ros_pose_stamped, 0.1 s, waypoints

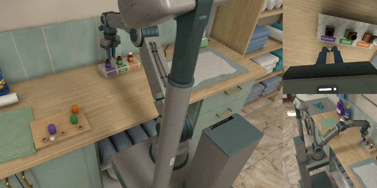R 699 -38 129, -1 0 -100, 26 -97 0, 20. Base. Camera -323 397 778, 64 -41 -64, -51 -86 4
pose: {position: {x: 0.6991, y: -0.0376, z: 0.1294}, orientation: {x: -0.991, y: -0.130, z: 0.004, w: 0.001}}
gripper: {position: 0.0196}
base: {forward: 0.0000, left: 0.0000, turn_left: 0.000}

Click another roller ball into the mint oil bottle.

pose: {position: {x: 0.7350, y: -0.0989, z: 0.1306}, orientation: {x: -0.990, y: -0.138, z: 0.001, w: -0.002}}
gripper: {position: 0.0002}
